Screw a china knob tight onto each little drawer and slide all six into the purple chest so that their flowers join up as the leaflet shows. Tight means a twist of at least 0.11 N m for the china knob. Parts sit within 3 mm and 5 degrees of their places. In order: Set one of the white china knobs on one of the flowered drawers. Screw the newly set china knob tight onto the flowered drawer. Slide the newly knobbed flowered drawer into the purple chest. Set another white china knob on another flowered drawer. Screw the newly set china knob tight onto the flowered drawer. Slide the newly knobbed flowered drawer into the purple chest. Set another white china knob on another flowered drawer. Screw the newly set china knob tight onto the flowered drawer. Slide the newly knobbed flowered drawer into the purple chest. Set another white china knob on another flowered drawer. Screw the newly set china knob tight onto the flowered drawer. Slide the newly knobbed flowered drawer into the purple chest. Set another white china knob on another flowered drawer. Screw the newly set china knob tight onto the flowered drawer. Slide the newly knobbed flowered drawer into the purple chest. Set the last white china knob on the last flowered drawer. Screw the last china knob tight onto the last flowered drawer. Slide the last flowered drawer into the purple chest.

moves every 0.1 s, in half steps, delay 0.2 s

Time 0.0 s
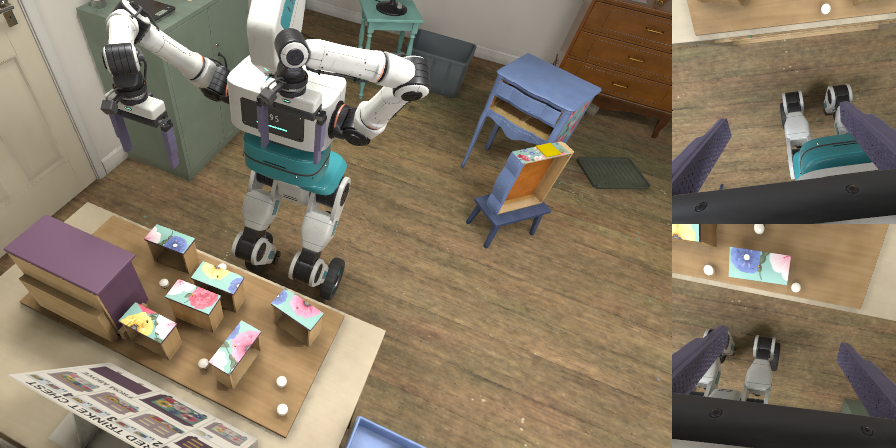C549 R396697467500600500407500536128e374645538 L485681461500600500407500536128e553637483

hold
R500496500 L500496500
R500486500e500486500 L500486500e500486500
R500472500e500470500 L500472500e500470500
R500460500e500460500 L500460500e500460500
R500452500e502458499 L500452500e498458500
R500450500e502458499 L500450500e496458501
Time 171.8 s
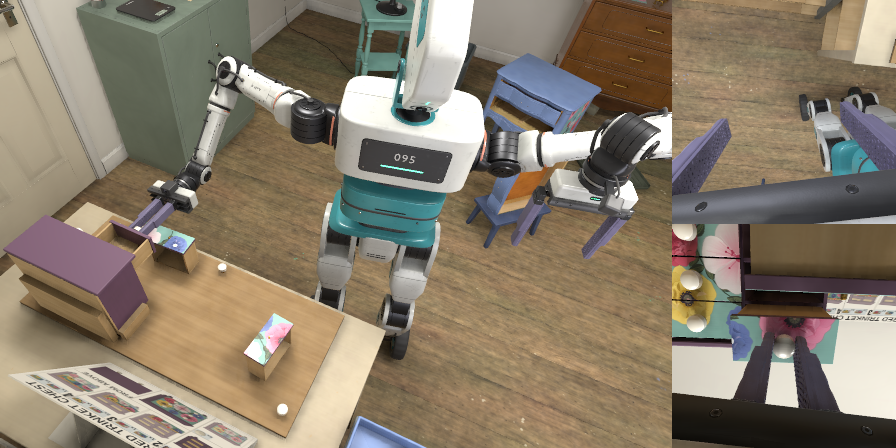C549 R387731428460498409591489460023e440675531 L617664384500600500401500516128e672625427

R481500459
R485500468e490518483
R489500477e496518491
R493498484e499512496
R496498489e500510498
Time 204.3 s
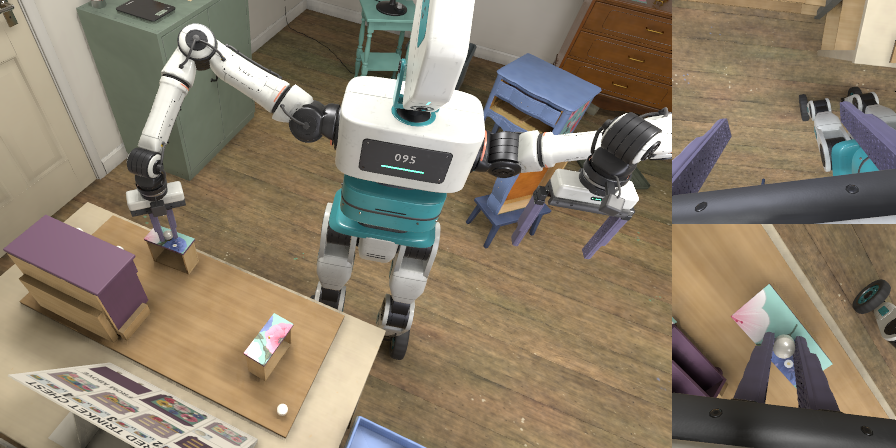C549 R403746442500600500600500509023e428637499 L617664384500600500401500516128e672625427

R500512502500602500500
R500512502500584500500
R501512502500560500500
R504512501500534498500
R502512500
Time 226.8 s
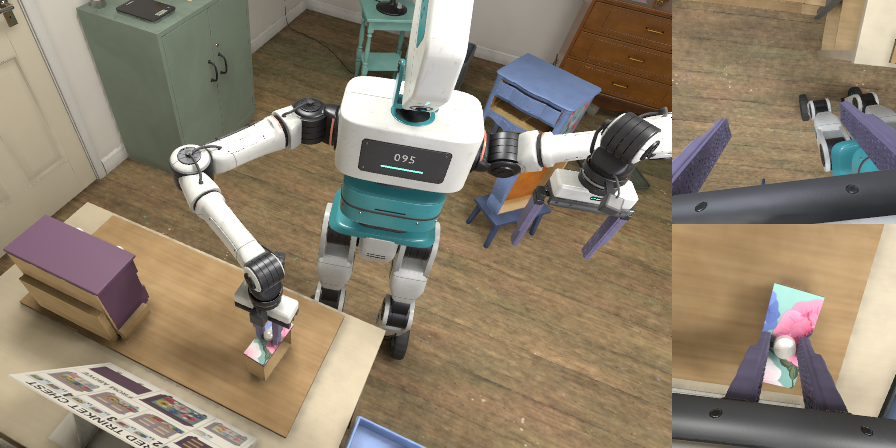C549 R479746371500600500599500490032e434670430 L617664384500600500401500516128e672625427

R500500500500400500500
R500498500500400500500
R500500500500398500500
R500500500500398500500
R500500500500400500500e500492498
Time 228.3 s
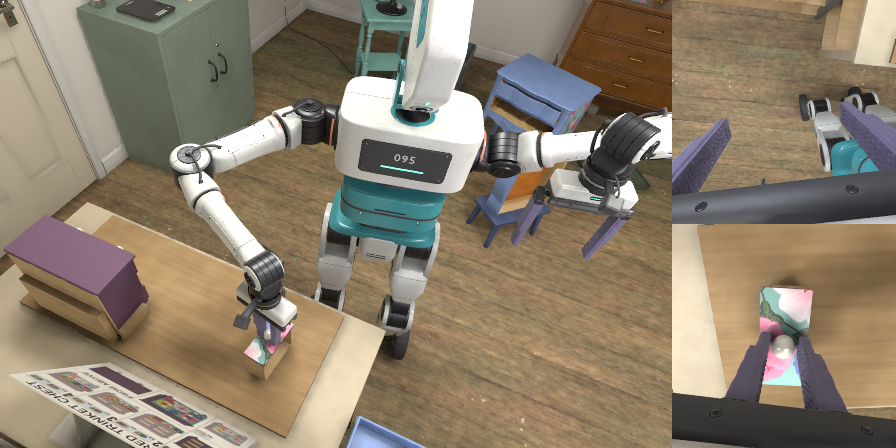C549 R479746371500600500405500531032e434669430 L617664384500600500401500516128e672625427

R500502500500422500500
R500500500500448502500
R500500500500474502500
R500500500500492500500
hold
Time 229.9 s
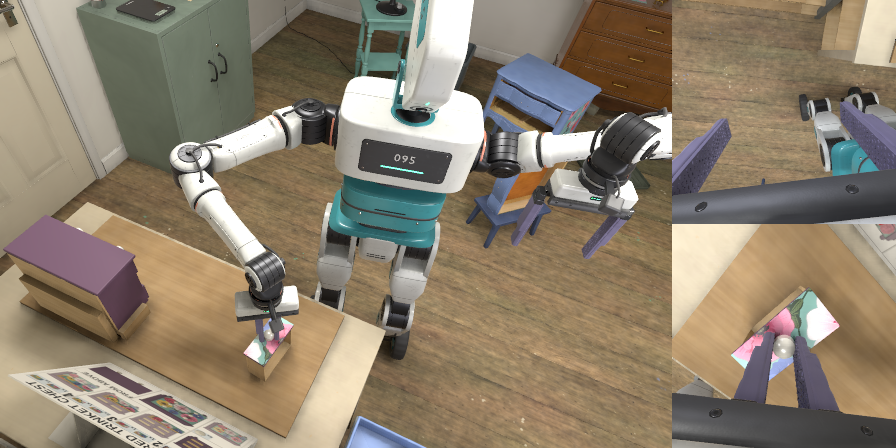C549 R479746371500600500400500496023e434669430 L617664384500600500401500516128e672625427

R500506500500604500500
R500506500500604498500
R500506500500604500500
R500506500500604500500e500498500
R498506500500604500500
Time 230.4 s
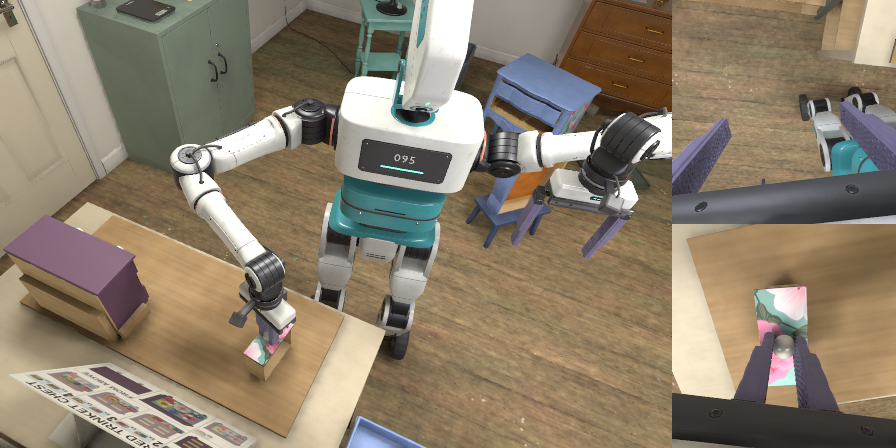C549 R479746371500600500441500581023e434670430 L617664384500600500401500516128e672625427

R498506501500604500500
R498506501500604500500
R500506502500604500500
R500506502500604500500e500500500
R500506502500604500500
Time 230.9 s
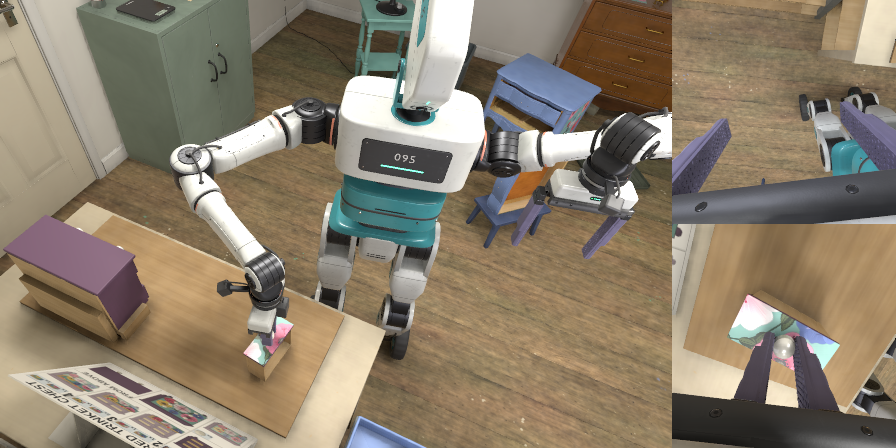C549 R479746371500600500535500594023e434670430 L617664384500600500401500516128e672625427

R500506502500604500500
R500506502500604500500
R500506502500604500500
R500506502500604500500e500500500
R500506502500604500500
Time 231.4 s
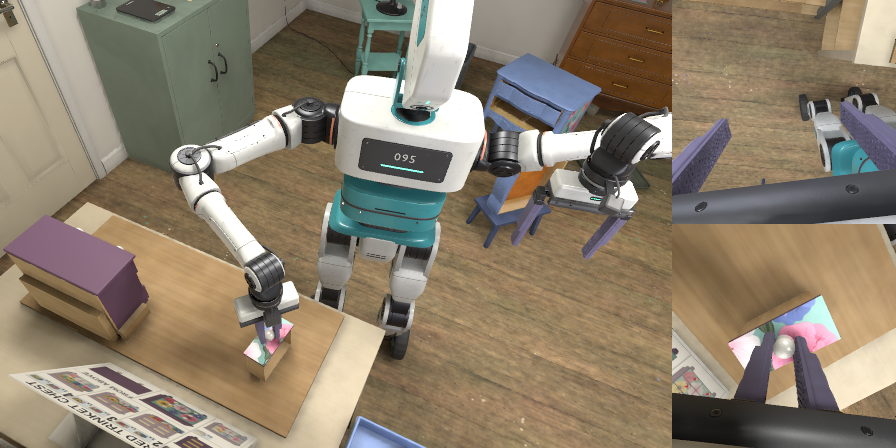C549 R479746371500600500599500512023e434671430 L617664384500600500401500516128e672625427

R500506502500604500500
R500506502500604500500
R500506502500604500500
R500506502500604500500e500500500
R500506502500604500500
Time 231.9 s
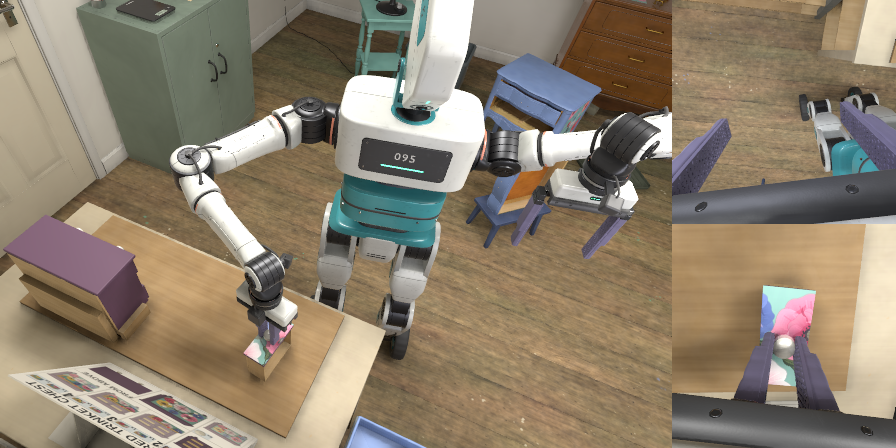C549 R479746371500600500572500430023e434671431 L617664384500600500401500516128e672625427

R500506502500604500500
R500506500500604498500
R500506500500600498500e500502500
R500506500500582500500
R500506500500558500510
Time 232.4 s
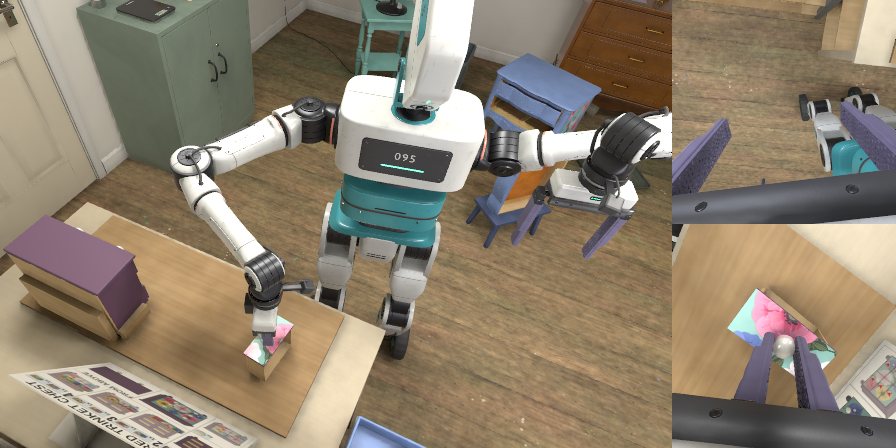C549 R479746371500600500475500403023e434671431 L617664384500600500401500516128e672625427

R500506500500532500509
hold
hold
R500500500500496500500
R500498500500474500500
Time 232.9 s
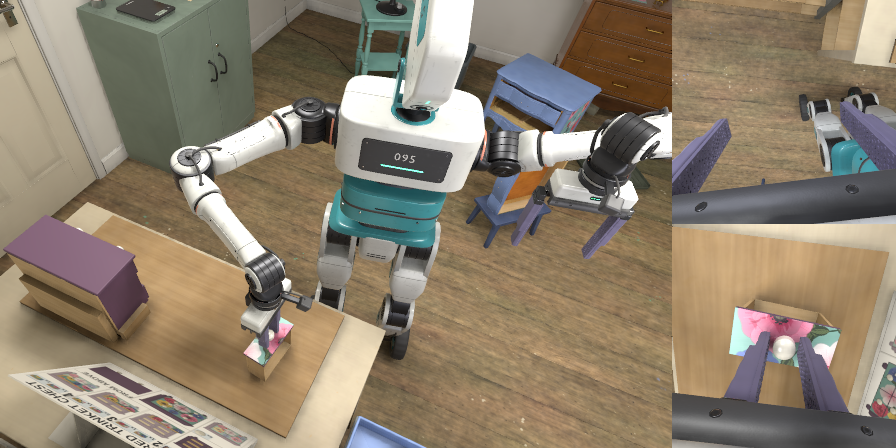C549 R479747371500600500456500410033e434672430 L617664384500600500401500516128e672625427

R500498500500448500500
R500498500500424500500
R500498500500406500500
R500498500500400500500e500490498
R500498500500400500500
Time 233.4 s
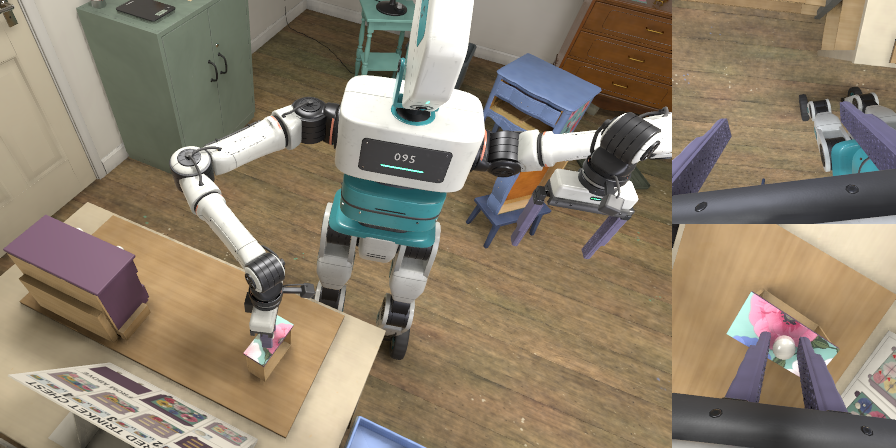C549 R479747371500600500520500402032e434672430 L617664384500600500401500516128e672625427

R500498500500398500500
R500498500500398500500
R500500500500400500500
R500500500500400500500
R500500500500398500500
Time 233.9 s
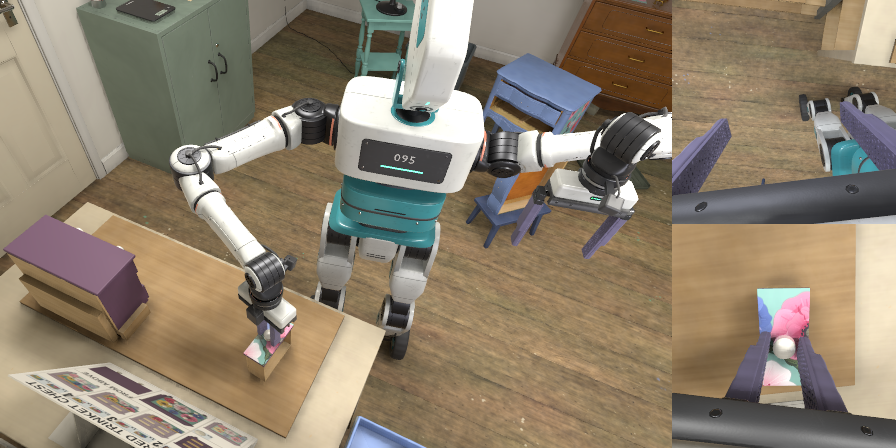C549 R479746371500600500592500461032e434671430 L617664384500600500401500516128e672625427

R500500500500398500500
R500500500500398500500e500496500
R500500500500398500500
R500500500500400500500
R500500500500400500500
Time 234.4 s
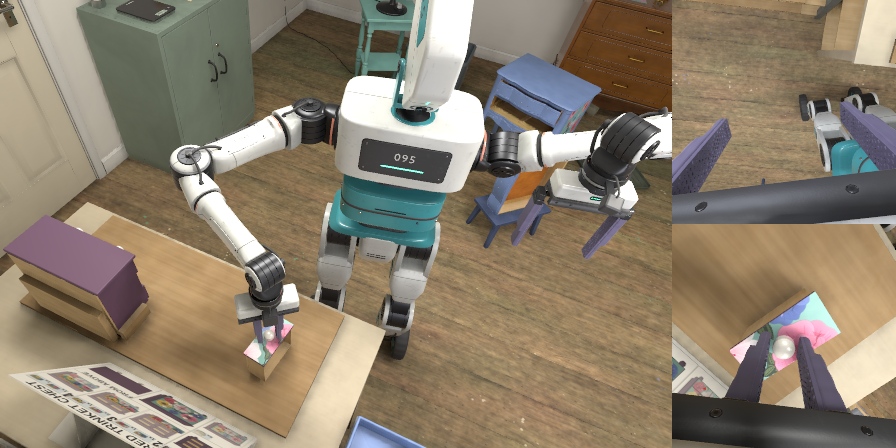C549 R479746371500600500583500555032e434670430 L617664384500600500401500516128e672625427

R500500500500398500500e500492498
R500500500500398500500
R500500500500398500500
R500500500500400500500
R500500500500400500500
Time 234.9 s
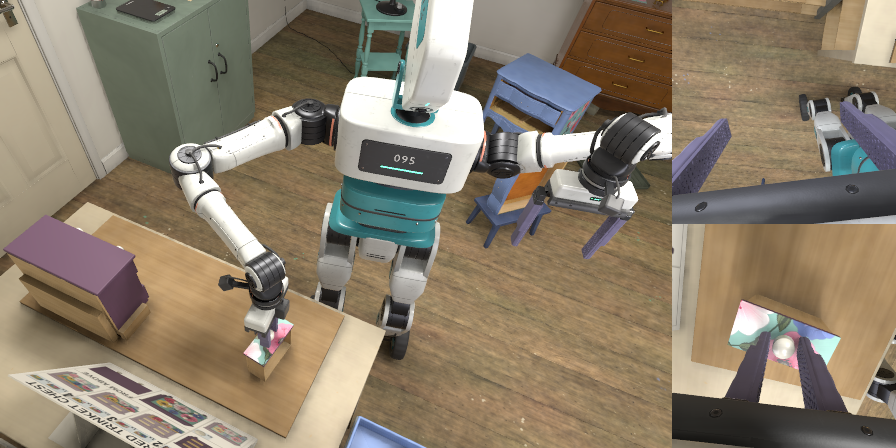C549 R479746371500600500510500599032e434670430 L617664384500600500401500516128e671625427

R500500500502398500500
R500500500502398500500
R500500500500398500500e500494500
R500502500500398500500
R500500500500400500500
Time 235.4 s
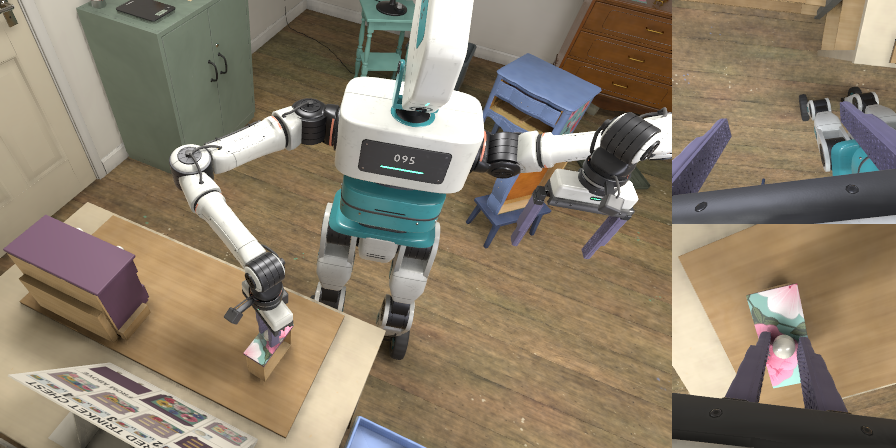C549 R479746371500600500423500564032e434669430 L617664384500600500401500516128e672625427

R500500500500400500500
R500500500500402500500
R500500502500422500500
R500500500500448500500
R500500500500472500500
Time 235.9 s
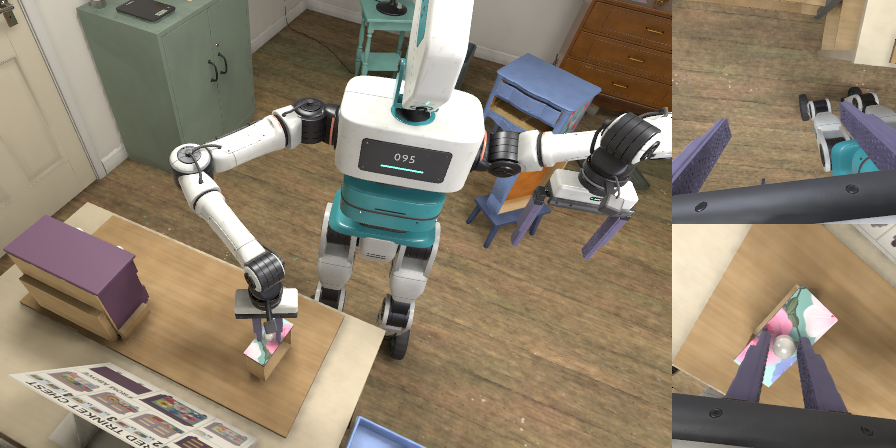C549 R479746371500600500402500480032e434670430 L617664384500600500401500516128e672625427

hold
hold
R500500500500502500468
hold
hold
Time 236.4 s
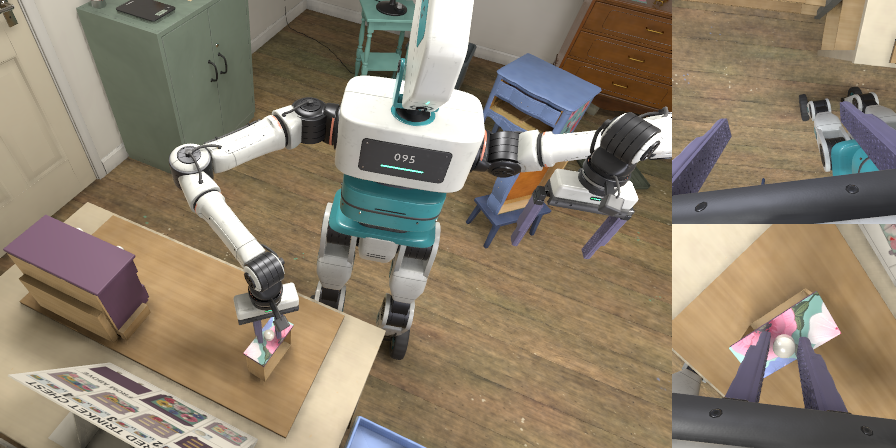C549 R479746371500600500405500468032e434670430 L617664384500600500401500516128e672625427

hold
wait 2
R500504500500514500500
R500506500500536500500
R500508500500566500500e500494498
R500508500500590500500e503496497
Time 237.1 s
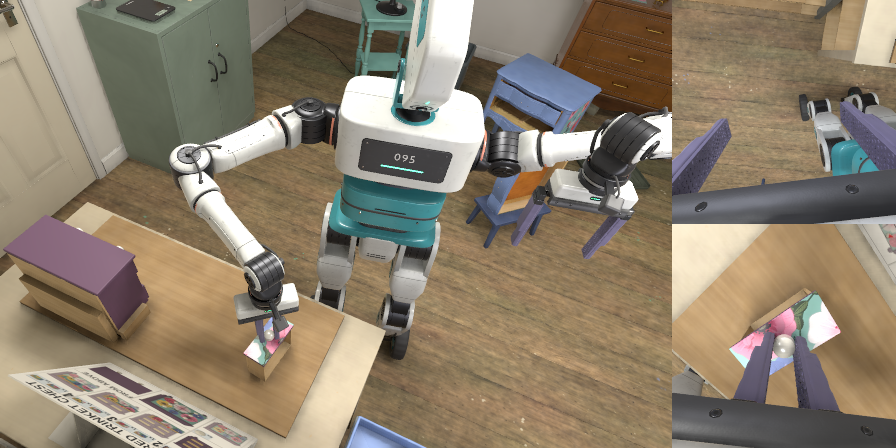C549 R479746371500600500402500481023e434670430 L617664384500600500401500516128e672625427

R498508500500600500500
R498508500500604500500
R498508500500604500500
R498508500500604500500
R498508500500604500500
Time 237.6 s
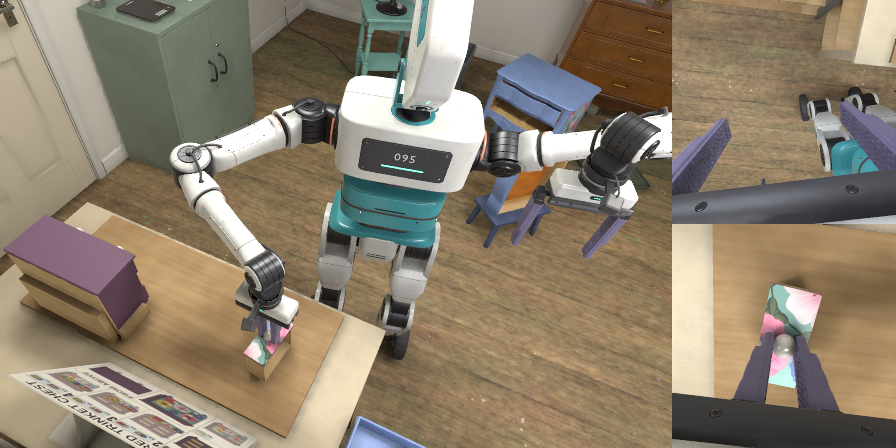C549 R479746371500600500426500567023e434670430 L617664384500600500401500516128e672625427

R498508500500604500500e500500500
R498508500502604500500e500500500
R498508500502604500500
R498508501500604500500
R498508501500604500500
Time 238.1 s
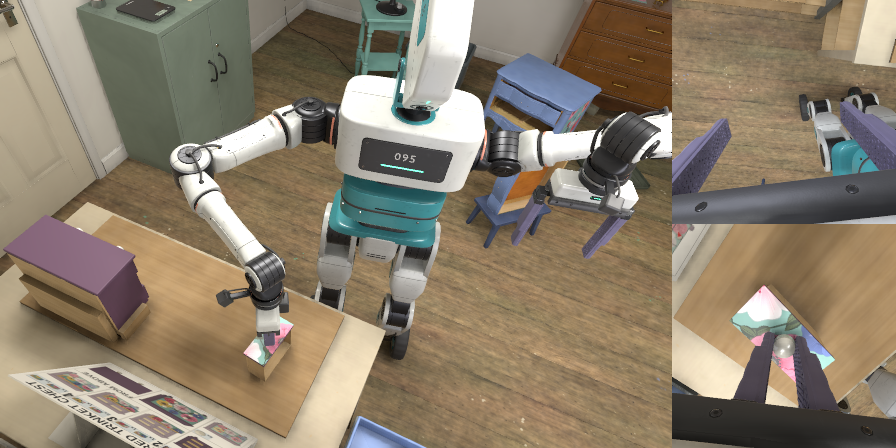C549 R479746371500600500506500600023e434670430 L617665384500600500401500516128e672625427

R498508501500604500500e500500500
R498508501500604500500e500500500
R500508502500604500500
R500508502500604500500
R500508502500604500500
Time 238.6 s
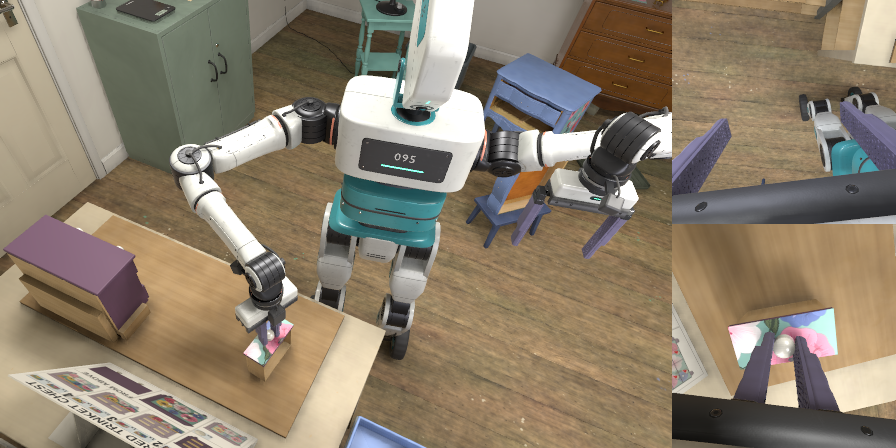C549 R479746371500600500587500550023e434670430 L617664384500600500401500516128e672625427

R500508502500604498500e500502500
R500508502500604498500e500500500
R500508502502604500500
R500508502500604498500
R500508502500604498500
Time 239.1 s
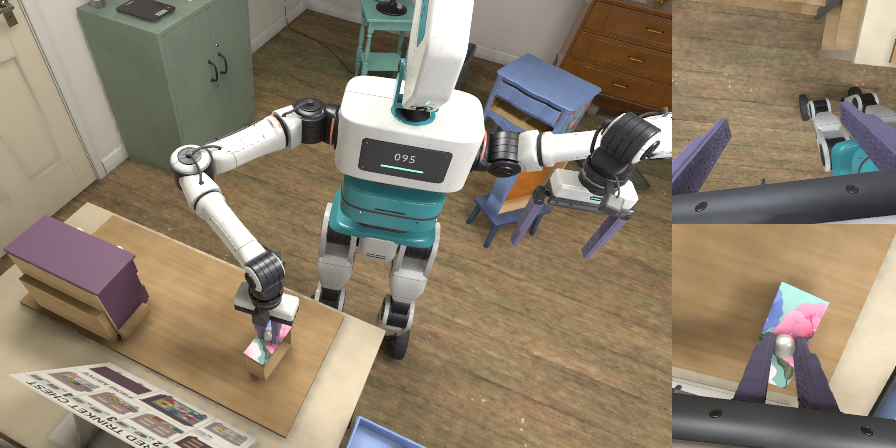C549 R479746371500600500584500446023e434671430 L617664384500600500401500516128e672625427

R500508502500604500500
R501508502500604500500e500500500
R500508502500604498500e500500500
R500508500500600498500e500502500
R500508500500582500500
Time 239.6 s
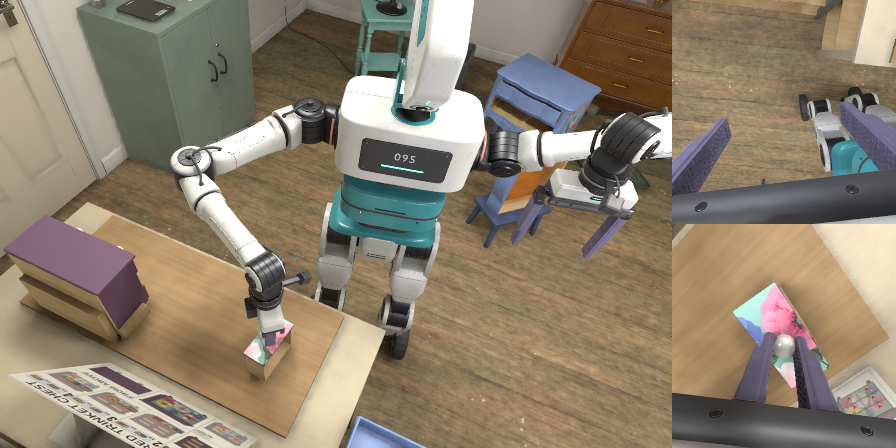C549 R479746371500600500511500401023e434671430 L617664384500600500401500516128e672625427

R500508500500560500510
R500508500500532500509
R500508500500510500500
R500508500500502500500
hold
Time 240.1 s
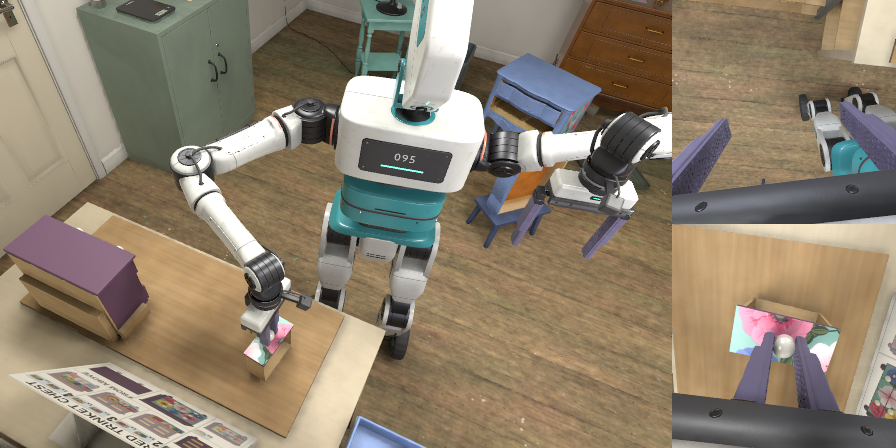C549 R479746371500600500456500410031e434671430 L617664384500600500401500516128e672625427

hold
R500498500500496500500
R500498500500474500500
R500498500500448500500
R500498500500424500500
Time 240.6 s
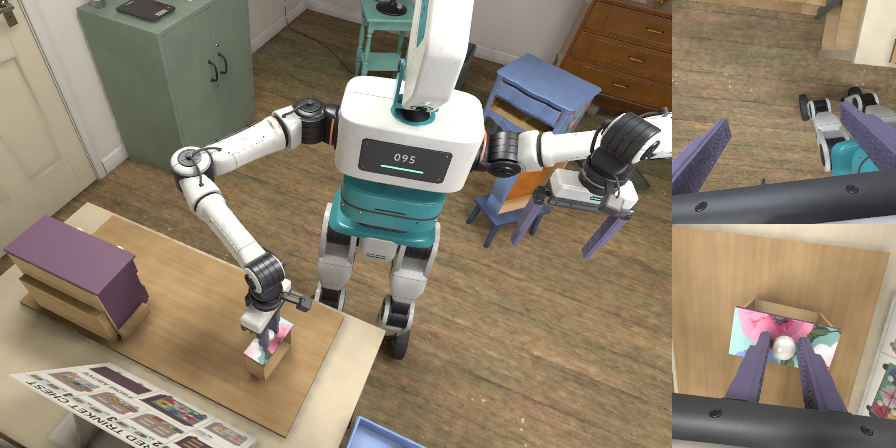C549 R479747371500600500460500409032e434672430 L617664384500600500401500516128e672625427

R500498500500406500500
R500498500500400500500
R500498500500400500500e500490498
R500498500500398500500
R500498500500398500500
